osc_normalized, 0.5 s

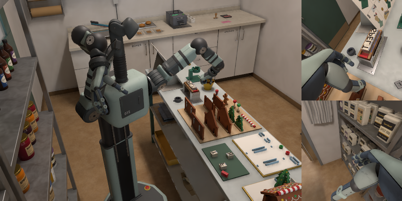R 482 -285 624, 60 29 -74, 26 -95 -16, 81, tips 13 -10 103, 18 89 104, 3 90 105, -11 90 102. L 60 667 163, -9 35 -93, 82 56 13, 27, tips 13 -12 104, 13 -67 105, 6 -37 62, -8 -34 56. Base. Camera 1103 -620 1048, -68 52 -53, 63 77 -6

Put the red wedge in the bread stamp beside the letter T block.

[0.000, 0.000, 0.000, 0.000, 0.000, 0.000, -1.00, 0.000, 0.000, 0.000, 0.000, 0.000, 0.000, 0.000, 0.000, 0.000, 0.000, 0.000, 0.000, 0.469, -0.088, 0.119, 0.107, 0.036, -0.550, 0.31, 0.000, 0.000, 0.000, 0.000, 0.000, 0.000, 0.000, 0.000, 0.000, 0.000, 0.000, 0.000, 0.000, 0.000, 0.000]
